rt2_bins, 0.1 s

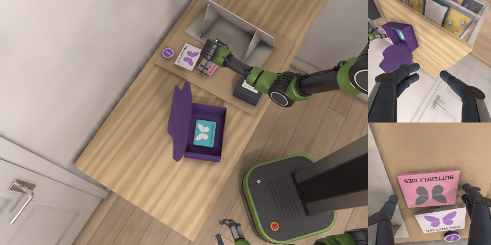R 341 -695 832, 10 -11 -99, 74 67 0, 126, tips 0 -73 146, 12 72 147, -12 72 147. L 534 56 1020, 25 -71 -66, 53 67 -52, 40, tips 0 29 146, 12 -28 146, -12 -28 146. Base. Camera 657 26 2144, -8 -32 -94, -97 26 0

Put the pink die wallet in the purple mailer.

0 128 128 127 128 128 128 0 128 128 128 128 128 128 128 128 128 128 128 128 128 128 128 173 128 128 128 128 128 128 128 128 128 128 128 128
